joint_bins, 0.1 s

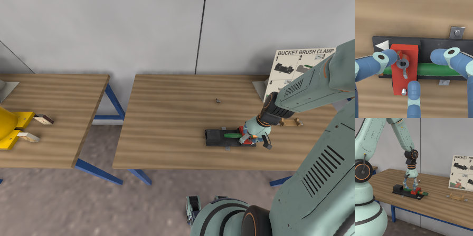R joints 20 18 130 6 26 -87, 328 -127 85, 0 0 -100, 47 88 0, 47, tips 0 -32 146, 27 16 146, -27 16 146. Torso joints 281. Base. Camera 42 209 699, 54 0 -84, 0 -100 0

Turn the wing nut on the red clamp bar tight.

122 128 128 126 128 135 88 128 127 129 128 128 128 128 128 128 128 128 128 128
